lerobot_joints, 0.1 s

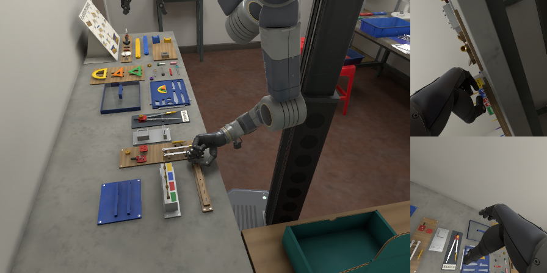R joints -77 65 53 116 -64 -98 -19, 427 -43 469, 0 0 -100, 100 0 0, 96, tips 15 -12 123, 21 106 124, 4 106 125, -13 107 122, -28 104 102. L joints -15 -8 -54 49 -77 -92 59, 261 163 32, 32 89 -32, -94 34 1, 5, tips 17 -33 106, 18 -62 107, 6 -44 74, -10 -40 66, -21 -39 60. Torso joints 766. Base. Camera 187 850 700, 5 -78 -62, -100 -7 0
{"right_j1.pos": -77.1, "right_j2.pos": 65.3, "right_j3.pos": 52.7, "right_j4.pos": 115.7, "right_j5.pos": -63.9, "right_j6.pos": -98.2, "right_j7.pos": -19.0, "right_grip.pos": 100, "right_thumb_x.pos": 14.9, "right_thumb_y.pos": -12.0, "right_thumb_z.pos": 123.1, "right_index_x.pos": 21.1, "right_index_y.pos": 105.6, "right_index_z.pos": 124.2, "right_middle_x.pos": 3.9, "right_middle_y.pos": 106.3, "right_middle_z.pos": 125.3, "right_ring_x.pos": -12.6, "right_ring_y.pos": 106.7, "right_ring_z.pos": 121.6, "right_little_x.pos": -28.2, "right_little_y.pos": 104.3, "right_little_z.pos": 102.2, "left_j1.pos": -15.0, "left_j2.pos": -8.4, "left_j3.pos": -54.5, "left_j4.pos": 49.5, "left_j5.pos": -76.6, "left_j6.pos": -91.6, "left_j7.pos": 58.9, "left_grip.pos": 5, "left_thumb_x.pos": 17.4, "left_thumb_y.pos": -32.9, "left_thumb_z.pos": 105.8, "left_index_x.pos": 17.9, "left_index_y.pos": -61.6, "left_index_z.pos": 107.4, "left_middle_x.pos": 6.3, "left_middle_y.pos": -43.6, "left_middle_z.pos": 73.8, "left_ring_x.pos": -10.0, "left_ring_y.pos": -40.0, "left_ring_z.pos": 66.0, "left_little_x.pos": -21.2, "left_little_y.pos": -39.0, "left_little_z.pos": 59.6, "t1.pos": 766.3, "forward.pos": 0.0, "left.pos": 0.0, "turn_left.pos": 0.0}

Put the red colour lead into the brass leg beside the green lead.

{"right_j1.pos": -77.1, "right_j2.pos": 65.3, "right_j3.pos": 52.7, "right_j4.pos": 115.7, "right_j5.pos": -63.9, "right_j6.pos": -98.2, "right_j7.pos": -19.0, "right_grip.pos": 100, "right_thumb_x.pos": 14.9, "right_thumb_y.pos": -12.0, "right_thumb_z.pos": 123.1, "right_index_x.pos": 21.1, "right_index_y.pos": 105.6, "right_index_z.pos": 124.3, "right_middle_x.pos": 3.9, "right_middle_y.pos": 106.3, "right_middle_z.pos": 125.3, "right_ring_x.pos": -12.6, "right_ring_y.pos": 106.7, "right_ring_z.pos": 121.6, "right_little_x.pos": -28.2, "right_little_y.pos": 104.3, "right_little_z.pos": 102.2, "left_j1.pos": -14.9, "left_j2.pos": -8.0, "left_j3.pos": -55.1, "left_j4.pos": 48.7, "left_j5.pos": -75.9, "left_j6.pos": -91.4, "left_j7.pos": 59.5, "left_grip.pos": 5, "left_thumb_x.pos": 17.5, "left_thumb_y.pos": -32.6, "left_thumb_z.pos": 105.6, "left_index_x.pos": 17.8, "left_index_y.pos": -61.4, "left_index_z.pos": 107.4, "left_middle_x.pos": 6.3, "left_middle_y.pos": -43.7, "left_middle_z.pos": 74.0, "left_ring_x.pos": -10.1, "left_ring_y.pos": -40.1, "left_ring_z.pos": 65.7, "left_little_x.pos": -20.8, "left_little_y.pos": -38.9, "left_little_z.pos": 59.7, "t1.pos": 766.3, "forward.pos": 0.1, "left.pos": 0.0, "turn_left.pos": 0.0}
